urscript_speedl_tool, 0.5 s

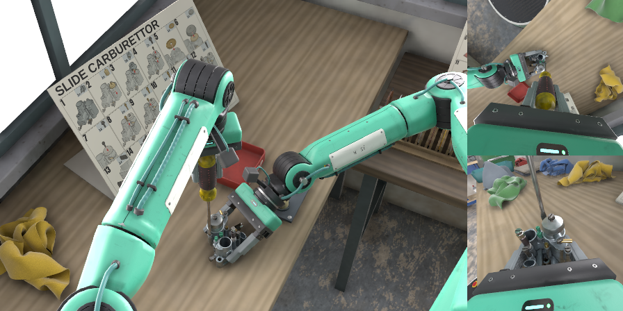R -33 1033 647, -72 46 -51, -58 1 82, 75. L -53 799 645, -2 100 3, -97 -1 -24, 31. Base. Camera 1053, -1 76 65, 100 1 0

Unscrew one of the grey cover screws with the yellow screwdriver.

speedl(in_tool([0.000, 0.000, 0.000, 0.00, 0.00, 0.00]), a=5) # right
rq_move(103) # right
speedl(in_tool([0.003, 0.004, 0.003, 0.00, 0.00, 0.00]), a=5) # left
rq_move(255) # left
set_base([0.000, 0.000, 0.000])
